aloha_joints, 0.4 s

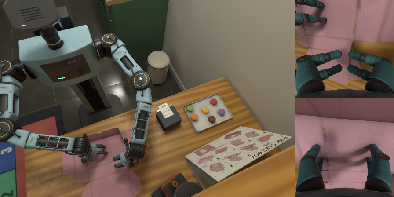R joints 81 18 -102 82 83 -73 -24, 479 -40 804, 0 0 -100, 1 100 0, 112, tips 19 -66 131, 19 66 131, -19 66 131, -19 -66 131. L joints 88 23 -108 56 118 -66 -69, 589 111 854, -3 -33 -94, 7 94 -34, 12, tips 19 14 106, 19 -14 107, -19 -13 107, -19 14 106. Torso joints 673. Base. Camera 731 173 1795, -43 18 -89, 37 93 2
[1.533, 0.394, -1.879, 0.974, 2.061, -1.144, -1.206, 0.10, 0.019, 0.014, 0.106, 0.019, -0.014, 0.107, -0.019, -0.013, 0.107, -0.019, 0.014, 0.106, 1.409, 0.319, -1.788, 1.437, 1.447, -1.281, -0.412, 1.00, 0.019, -0.066, 0.131, 0.019, 0.066, 0.131, -0.019, 0.066, 0.131, -0.019, -0.066, 0.131, 0.673, 0.000, 0.000, 0.000]

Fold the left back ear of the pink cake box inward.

[1.449, 0.255, -1.866, 0.877, 2.028, -1.086, -1.163, 0.17, 0.019, 0.018, 0.109, 0.019, -0.018, 0.109, -0.019, -0.018, 0.109, -0.019, 0.018, 0.109, 1.401, 0.318, -1.795, 1.432, 1.441, -1.272, -0.419, 0.90, 0.018, -0.063, 0.133, 0.019, 0.061, 0.133, -0.019, 0.064, 0.132, -0.019, -0.061, 0.133, 0.672, 0.000, 0.000, 0.000]
